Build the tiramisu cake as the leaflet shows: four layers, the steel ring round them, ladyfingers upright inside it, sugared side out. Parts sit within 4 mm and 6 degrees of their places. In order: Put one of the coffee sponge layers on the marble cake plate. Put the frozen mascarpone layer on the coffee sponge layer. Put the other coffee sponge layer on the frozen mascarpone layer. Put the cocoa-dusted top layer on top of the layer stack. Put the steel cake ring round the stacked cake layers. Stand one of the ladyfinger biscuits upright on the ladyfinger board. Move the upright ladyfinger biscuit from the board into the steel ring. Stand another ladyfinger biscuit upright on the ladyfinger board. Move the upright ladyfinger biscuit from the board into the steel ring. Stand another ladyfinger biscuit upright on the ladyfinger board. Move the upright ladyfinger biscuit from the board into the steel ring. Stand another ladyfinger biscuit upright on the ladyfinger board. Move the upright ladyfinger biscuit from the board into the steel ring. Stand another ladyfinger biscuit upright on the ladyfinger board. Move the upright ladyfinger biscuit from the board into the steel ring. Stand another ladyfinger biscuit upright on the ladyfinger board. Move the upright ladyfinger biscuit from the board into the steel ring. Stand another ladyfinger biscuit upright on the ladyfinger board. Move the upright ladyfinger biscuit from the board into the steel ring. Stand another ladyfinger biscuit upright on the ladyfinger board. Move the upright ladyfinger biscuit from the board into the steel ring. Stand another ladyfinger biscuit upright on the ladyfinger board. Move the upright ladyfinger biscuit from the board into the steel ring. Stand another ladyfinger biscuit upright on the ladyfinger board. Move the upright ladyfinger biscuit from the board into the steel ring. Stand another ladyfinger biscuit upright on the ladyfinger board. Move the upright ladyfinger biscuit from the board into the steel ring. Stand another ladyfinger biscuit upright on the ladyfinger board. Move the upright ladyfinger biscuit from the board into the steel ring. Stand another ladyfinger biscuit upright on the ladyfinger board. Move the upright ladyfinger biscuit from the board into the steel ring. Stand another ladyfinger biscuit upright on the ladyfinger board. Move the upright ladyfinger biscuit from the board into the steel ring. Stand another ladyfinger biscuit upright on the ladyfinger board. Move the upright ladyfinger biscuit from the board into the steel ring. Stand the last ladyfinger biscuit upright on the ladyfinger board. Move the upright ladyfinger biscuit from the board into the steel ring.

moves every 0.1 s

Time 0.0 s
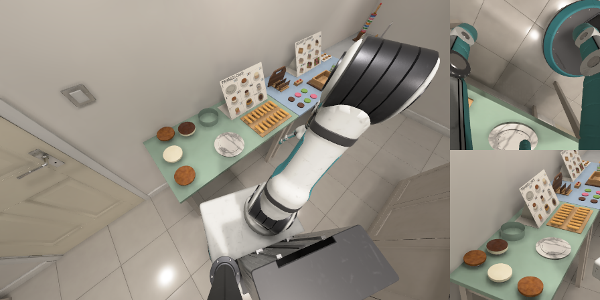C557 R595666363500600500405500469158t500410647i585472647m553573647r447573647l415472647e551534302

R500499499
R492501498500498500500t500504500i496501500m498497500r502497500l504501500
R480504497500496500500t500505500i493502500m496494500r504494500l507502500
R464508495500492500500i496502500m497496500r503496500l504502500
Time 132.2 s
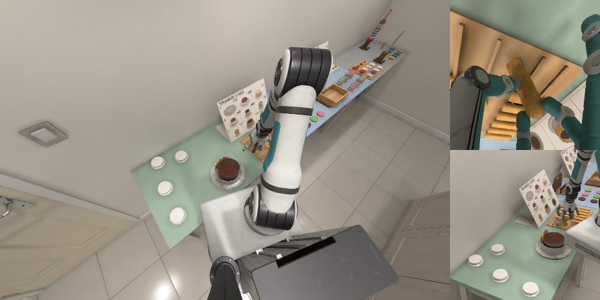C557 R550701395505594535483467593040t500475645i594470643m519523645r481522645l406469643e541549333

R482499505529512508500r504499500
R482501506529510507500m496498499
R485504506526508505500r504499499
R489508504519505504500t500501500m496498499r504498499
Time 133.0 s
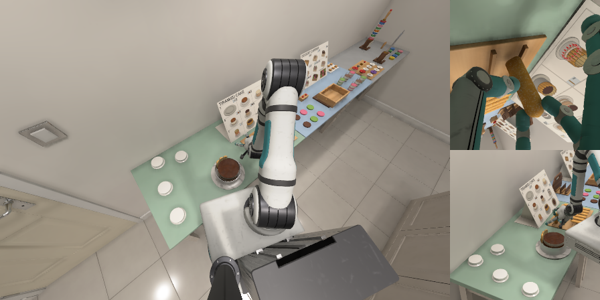C557 R541702399506565576504424565037t500477645i594470643m519521646r482520646l406469643e537560344

Rm497502501r503503501
R500500500m496502501l486495489
Ri507498494r504502500l494498494
Ri503499497m495500499r504501499l497499497
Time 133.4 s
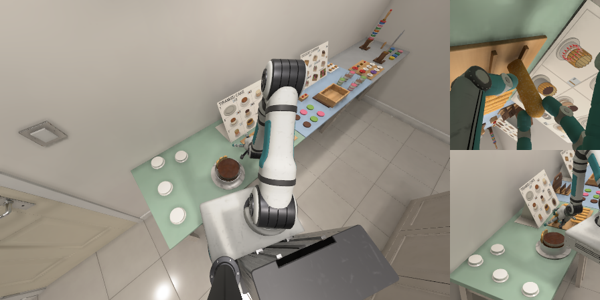C557 R541702400506565576504424565043t500473646i611464631m519524648r481524648l390464632e537560344

Rl496499497
Rr505499498l498499498
Rm495499498l498499498
Rm494499498
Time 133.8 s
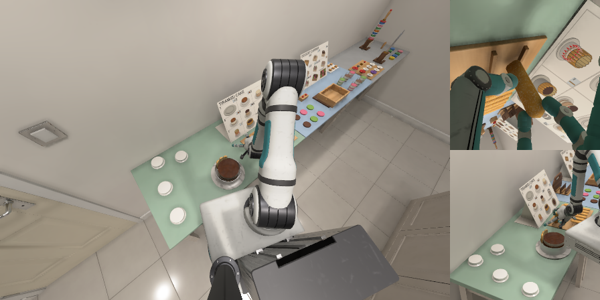C557 R541702400506565576504424565043t500473646i613464629m518523647r482524647l388463630e537560344

Rr506499498
hold
R501500500500500501500m493499498r507498498
R501499500496499503500
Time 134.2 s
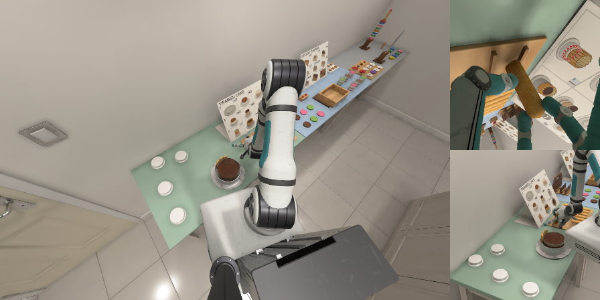C557 R541703400505565576505424565042t500473646i613464629m518523647r482524647l387463629e537560344

R501499499492498505500
R501501499493498503500r508498498
R502504499497499501500m492499498
R500504500r508497498
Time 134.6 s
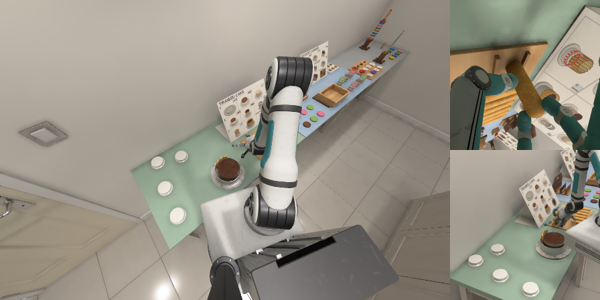C557 R541704399501571570506430571042t500473646i613464629m518523647r482524647l387463629e539558342

R500503500t500497500m493501498r507499498
Rt500495500m494503498r506501498
R501502498t500498500m494501498r507499498
R500502497t500496500m496503498r505501498
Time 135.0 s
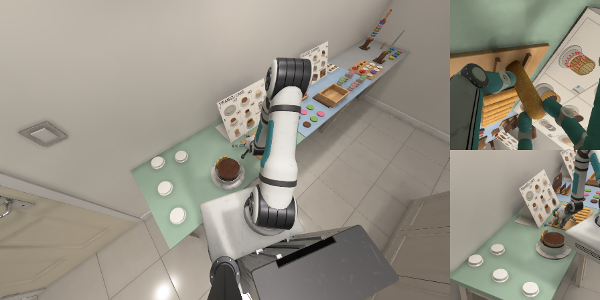C557 R541705400501571570506430571047t500469647i613464629m518526646r482526647l387463629e540559343

R500503496t500498500
R500503495t500495500m498504499r503503499
R500503496t500493500m501507499r500505499
R500503496m501506500r499505499
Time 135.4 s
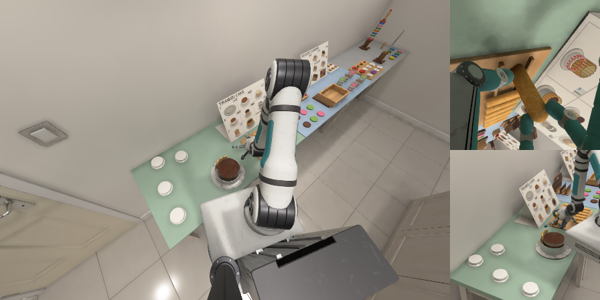C557 R541706398501571570506430571057t500464647i613464629m519531646r481531647l387463629e540560344

R500502497m502504500r498503499
hold
Rm503499500r498500500
Rm503498501r497499501
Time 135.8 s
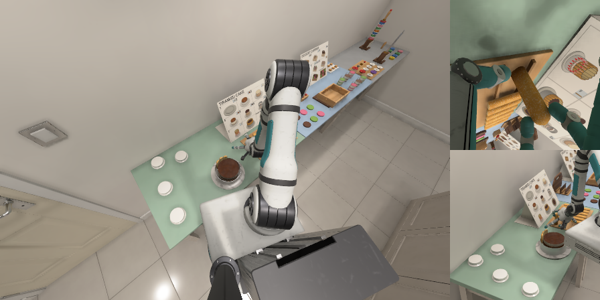C557 R541707398501571570506430571064t500460647i613464629m521535646r479534646l387463629e540561344

Rm502498501
hold
Rm500499500
R501499498
hold
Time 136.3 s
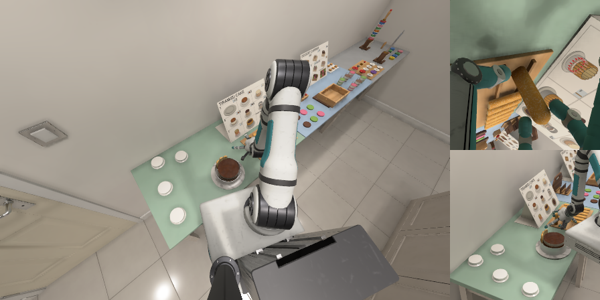C557 R541707397501571570506430571064t500460647i613464629m523533647r477533647l387463629e540561344

hold
hold
R501496502494500499500t500499500m501500500r499500500
R501492504487500499500
R501489507481500499500
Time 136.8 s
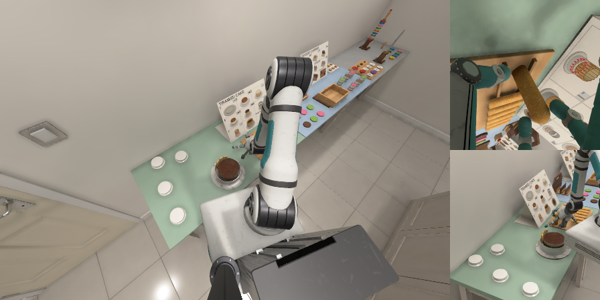C557 R541705398501577563506437577065t500459647i613464629m524533647r476533647l387463629e539557341

R501489508477500499500
R501488510475500499500t500502500m498498500r501499500
R500490511474501500500t500506500m496495500r504496500
R500492512473501501500t500509500m494493500r506493500
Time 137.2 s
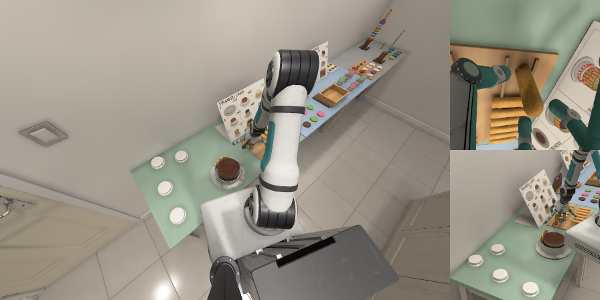C557 R542702402502595532506468594061t500462647i613464629m523531647r477532647l387463629e537551336

R500493511475501501500t500510500m494492500r507491500
R501495510479501501500t500505500m497496500r503496500
R501497507485501502500t500505500m497495500r503496500
Rt500505500m497496500r503496500
